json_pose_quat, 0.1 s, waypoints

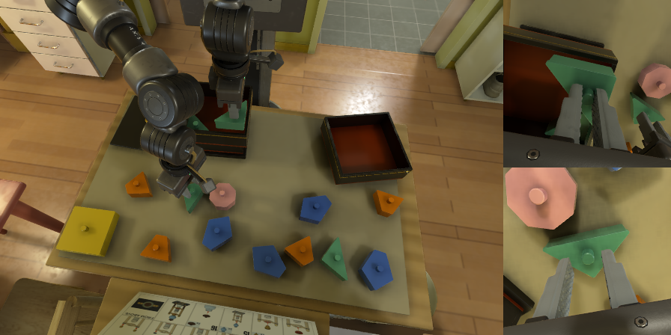R 625 -80 70, 0 0 -100, 92 -39 0, 30. L 476 16 190, 0 0 -100, 100 -1 0, 12. Base. Camera 884 85 696, -46 -3 -89, -8 100 1
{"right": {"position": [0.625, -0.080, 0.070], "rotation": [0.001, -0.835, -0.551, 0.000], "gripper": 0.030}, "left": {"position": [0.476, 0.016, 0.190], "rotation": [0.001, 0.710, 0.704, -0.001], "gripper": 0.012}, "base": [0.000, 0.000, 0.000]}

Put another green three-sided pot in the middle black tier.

{"right": {"position": [0.625, -0.080, 0.059]}, "left": {"position": [0.473, 0.014, 0.175], "gripper": 0.009}}
